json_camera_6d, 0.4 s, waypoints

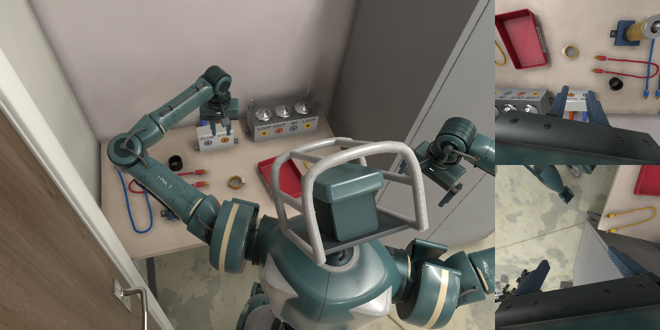R 439 52 946, 7 53 84, -64 -63 45, 110. L -82 -107 1176, 0 57 82, -100 2 -2, 34. Base. Camera 1107, 1 -59 -81
{"right": {"position": [0.439, 0.052, 0.946], "rotation": [-0.768, 0.568, -0.297, -0.637, -0.627, 0.447], "gripper": 0.110}, "left": {"position": [-0.082, -0.107, 1.176], "rotation": [0.025, 0.819, -0.574, -1.000, 0.018, -0.017], "gripper": 0.034}, "base": [0.000, 0.000, 0.000]}

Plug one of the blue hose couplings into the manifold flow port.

{"right": {"position": [0.439, 0.052, 0.946], "rotation": [-0.768, 0.568, -0.297, -0.637, -0.627, 0.448], "gripper": 0.110}, "left": {"position": [-0.221, -0.085, 1.213], "rotation": [0.196, 0.805, -0.560, -0.980, 0.150, -0.127], "gripper": 0.034}, "base": [0.000, 0.000, 0.000]}
